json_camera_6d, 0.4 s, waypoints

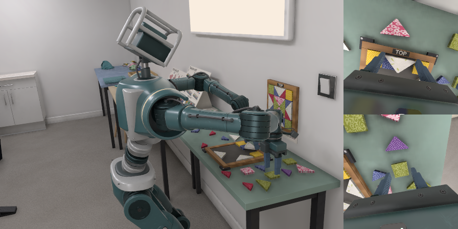R 393 209 1235, 7 95 29, 31 26 -92, 54. L 371 134 1465, 34 87 35, 28 26 -92, 82. Base. Camera 628, -8 -95 -29
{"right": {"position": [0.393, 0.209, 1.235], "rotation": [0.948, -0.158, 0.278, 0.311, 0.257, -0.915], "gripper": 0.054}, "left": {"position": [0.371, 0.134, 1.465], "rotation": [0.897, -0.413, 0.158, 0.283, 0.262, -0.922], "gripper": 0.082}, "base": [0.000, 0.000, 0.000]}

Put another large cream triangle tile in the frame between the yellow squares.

{"right": {"position": [0.393, 0.209, 1.236], "rotation": [0.950, -0.154, 0.271, 0.304, 0.259, -0.917], "gripper": 0.054}, "left": {"position": [0.373, 0.140, 1.468], "rotation": [0.897, -0.413, 0.159, 0.284, 0.262, -0.922], "gripper": 0.074}, "base": [-0.001, -0.001, 0.000]}
